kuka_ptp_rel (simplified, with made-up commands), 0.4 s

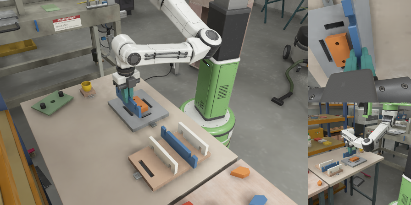R joints -118 64 92 113 -65 -98 -100, 536 317 97, 0 0 -100, 96 29 0, 11. Torso joints 531. Base. Camera 691 1096 681, -26 -75 -61, -95 32 1

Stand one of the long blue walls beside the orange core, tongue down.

PTP_REL {A1 -0.78, A2 -1.95, A3 2.61, A4 0.52, A5 2.66, A6 1.15, A7 -0.53}
GRIP(5.9)
